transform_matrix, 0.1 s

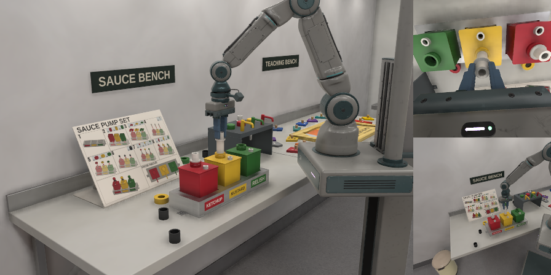R 477 10 225, 0 0 -100, 65 76 0, 23. Base. Camera 508 1374 564, 1 -97 -25, -100 -1 -1
matrix: -0.758 0.652 0.002 0.477 0.652 0.758 0.000 0.010 -0.001 0.001 -1.000 0.225; gripper: 0.023
base: 0.000 0.000 0.000

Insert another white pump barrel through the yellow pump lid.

matrix: -0.758 0.652 0.001 0.477 0.652 0.758 0.000 0.010 -0.001 0.001 -1.000 0.200; gripper: 0.017
